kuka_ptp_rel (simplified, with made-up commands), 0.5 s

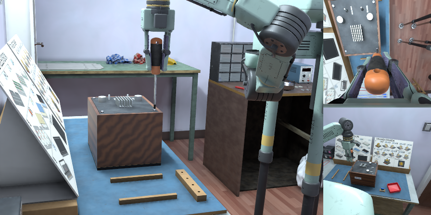R joints -72 117 60 103 54 109 48, 606 72 304, 0 -1 -100, -100 4 0, 29. Torso joints 611. Base. Camera 868 1120 441, -25 -94 -24, -97 25 4

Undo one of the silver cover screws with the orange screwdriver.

PTP_REL {A1 -0.27, A2 -0.24, A3 -0.55, A4 0.45, A5 0.10, A6 0.01, A7 -58.73}
GRIP(0.0)
